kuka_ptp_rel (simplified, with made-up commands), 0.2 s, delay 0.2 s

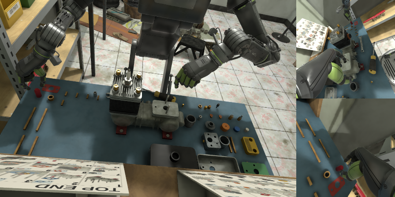R joints -12 41 11 111 10 -85 63, 369 -498 63, 0 0 -100, 51 -86 0, 19, tips 15 23 124, 16 70 126, 7 44 75, -10 40 66, -22 39 60. L joints 40 40 -46 124 67 -77 -8, 371 72 182, 0 0 -100, -31 95 0, 39, tips 15 -10 124, 15 -84 125, 7 -43 74, -10 -40 66, -21 -39 60. Torso joints 454. Base. Camera 892 -154 662, -66 13 -74, -1 98 18

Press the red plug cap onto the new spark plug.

R: PTP_REL {A1 -0.19, A2 -0.85, A3 -0.68, A4 -1.60, A5 -1.07, A6 1.94, A7 0.27}
R: GRIP(19.0)
